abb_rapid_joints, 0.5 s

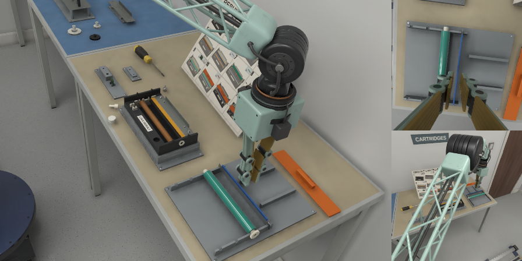R joints 48 55 57 0 69 -138, 696 -751 106, -1 1 -100, 100 -2 -1, 15. Torso joints 15. Base. Camera 197 -1220 818, 43 62 -66, 86 -50 8
MoveAbsJ [48.5,54.6,57.2,0.2,69.1,-137.7], vmax, fine, tool0;
g_MoveTo 15.4;
Set_torso [14.5];
Set_base [0.0,0.0,0.0];

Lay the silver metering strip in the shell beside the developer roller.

MoveAbsJ [48.5,54.4,57.7,0.0,68.0,-138.8], vmax, fine, tool0;
Set_base [-0.1,0.1,0.0];
